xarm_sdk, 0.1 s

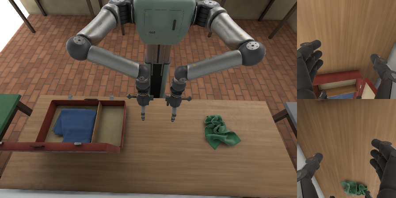R 475 -89 261, 20 1 -98, -98 0 -20, 100, tips 0 -60 145, 23 58 147, 0 58 146, -23 59 146. L 477 87 263, 20 -2 -98, 98 0 20, 101, tips 0 60 145, 23 -58 146, 0 -59 146, -23 -59 147. Base. Camera 895 -50 1100, -51 -1 -86, -4 100 1
right.set_servo_cartesian([475.2, -89.2, 261.1, -168.2, 0.8, -89.8])
right.set_gripper_position(675)
right.move_thumb(0.0, -59.9, 145.0)
right.move_index(23.0, 57.6, 146.7)
right.move_middle(0.0, 57.9, 146.4)
right.move_ring(-23.0, 58.6, 146.2)
left.set_servo_cartesian([477.1, 86.9, 263.5, 168.4, 0.9, 90.0])
left.set_gripper_position(680)
left.move_thumb(0.0, 60.0, 145.2)
left.move_index(23.0, -58.4, 146.2)
left.move_middle(0.0, -58.6, 146.4)
left.move_ring(-23.0, -58.8, 146.6)
base.move(0.0, 0.0, 0.0)

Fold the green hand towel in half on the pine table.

right.set_servo_cartesian([474.9, -89.3, 261.2, -168.2, 0.8, -89.8])
right.set_gripper_position(676)
right.move_thumb(0.0, -59.8, 145.3)
right.move_index(23.0, 57.5, 146.8)
right.move_middle(0.0, 58.0, 146.3)
right.move_ring(-23.0, 58.0, 146.1)
left.set_servo_cartesian([476.9, 86.8, 263.6, 168.3, 0.9, 90.0])
left.move_thumb(0.0, 60.2, 145.2)
left.move_index(23.0, -58.6, 146.1)
left.move_middle(0.0, -58.7, 146.4)
left.move_ring(-23.0, -58.5, 146.6)
base.move(2.8, 63.6, 0.0)
